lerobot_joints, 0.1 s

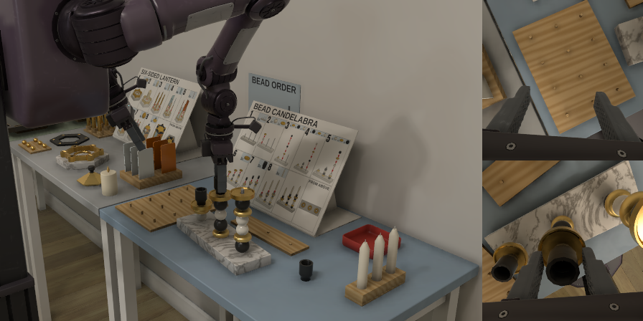R joints 105 17 -134 106 -49 4 -156, 416 -91 169, 0 -1 -100, -49 -87 1, 42. L joints 80 85 -110 130 -38 -23 90, 393 247 197, 38 -23 -90, -51 -86 0, 70. Torso joints 918. Base. Camera -393 -1138 709, 60 72 -34, 77 -64 0
{"right_j1.pos": 105.4, "right_j2.pos": 17.0, "right_j3.pos": -134.3, "right_j4.pos": 106.3, "right_j5.pos": -48.6, "right_j6.pos": 3.8, "right_j7.pos": -155.5, "right_grip.pos": 38, "left_j1.pos": 79.6, "left_j2.pos": 84.5, "left_j3.pos": -110.4, "left_j4.pos": 130.0, "left_j5.pos": -37.7, "left_j6.pos": -22.6, "left_j7.pos": 90.4, "left_grip.pos": 64, "t1.pos": 917.9, "forward.pos": 0.0, "left.pos": 0.0, "turn_left.pos": 0.0}

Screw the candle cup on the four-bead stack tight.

{"right_j1.pos": 105.8, "right_j2.pos": 16.8, "right_j3.pos": -134.8, "right_j4.pos": 106.5, "right_j5.pos": -48.1, "right_j6.pos": 4.0, "right_j7.pos": -158.5, "right_grip.pos": 22, "left_j1.pos": 79.6, "left_j2.pos": 84.4, "left_j3.pos": -110.4, "left_j4.pos": 130.0, "left_j5.pos": -37.8, "left_j6.pos": -22.7, "left_j7.pos": 90.5, "left_grip.pos": 64, "t1.pos": 917.9, "forward.pos": 0.0, "left.pos": -0.1, "turn_left.pos": 0.0}
